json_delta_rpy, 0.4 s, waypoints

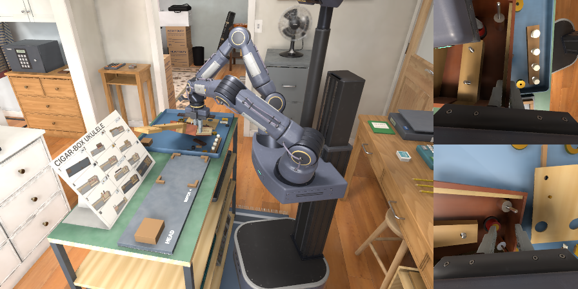R 402 -347 917, -1 -2 -100, -34 -94 2, 36. L 409 -202 960, 0 0 -100, -85 53 0, 12. Base. Camera 479 1031 1606, -11 -85 -51, -99 14 -2

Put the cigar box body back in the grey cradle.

{"right": {"position": {"x": -1.4, "y": 3.2, "z": -7.4}, "rotation": {"roll": 1.5, "pitch": -0.6, "yaw": -0.1}, "grip": 0.32}, "left": {"position": {"x": 0.5, "y": -0.2, "z": -0.3}, "rotation": {"roll": 0.1, "pitch": 0.1, "yaw": -0.1}, "grip": 0.00}}
